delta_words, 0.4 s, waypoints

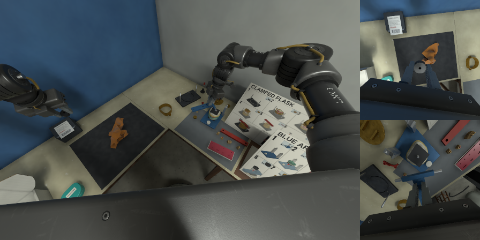R 181 546 503, -12 99 -5, 31 -1 -95, 9. L -471 385 300, -17 94 30, 87 0 49, 29. Base. Camera 725, 0 83 56, 100 0 0

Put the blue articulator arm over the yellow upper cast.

R right 61 down 7 away 31 tipnear 1 ccw 27 tipleft 2 close 9 L right 0 close 6 B500500500
